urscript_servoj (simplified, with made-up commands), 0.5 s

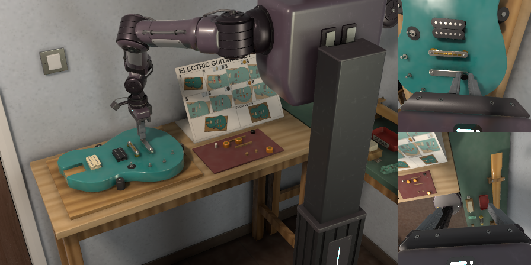R joints -12 120 15 124 -73 25 135, 377 -346 409, 0 0 -100, 0 -100 0, 110. L joints 84 44 -129 66 -48 12 -148, 521 385 103, 0 0 -100, 100 7 0, 17. Torso joints 923. Base. Camera -990 733 1045, 80 -30 -52, -37 -93 -3
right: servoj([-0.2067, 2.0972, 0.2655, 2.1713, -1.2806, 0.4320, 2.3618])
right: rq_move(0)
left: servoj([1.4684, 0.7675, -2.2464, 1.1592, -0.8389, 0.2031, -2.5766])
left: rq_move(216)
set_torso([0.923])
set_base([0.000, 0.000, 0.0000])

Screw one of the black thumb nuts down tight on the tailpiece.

left: servoj([1.4532, 0.7712, -2.2197, 1.1496, -0.8532, 0.1960, -2.5000])
left: rq_move(181)
set_base([0.000, 0.000, -0.0001])
